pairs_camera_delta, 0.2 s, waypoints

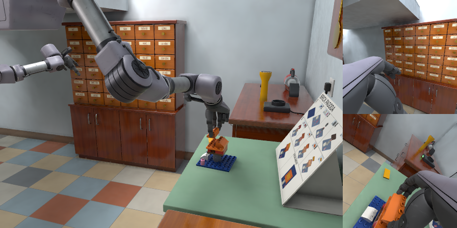R 162 63 1066, 3 95 30, 43 -28 86, 57, tips 14 12 124, 24 84 125, 5 84 125, -12 42 56, -28 40 51. L -538 -253 1580, 46 57 68, 42 53 -74, 96, tips 15 12 123, 26 -105 124, 5 -106 125, -16 -106 122, -40 -102 103. Base. Camera 496, -1 -96 -29

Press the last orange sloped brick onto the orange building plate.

R: position x=+1 y=+9 z=+1 rotation rx=-0.1 ry=-0.3 rz=+0.0 grip=-14 thumb thumb_x=+4 thumb_y=+37 thumb_z=-9 index index_x=-2 index_y=-22 index_z=-3 middle middle_x=+0 middle_y=-20 middle_z=-5 ring ring_x=+0 ring_y=+0 ring_z=+0 little little_x=+0 little_y=-1 little_z=+1 | base forward=+0 left=+0 turn_left=+0.0
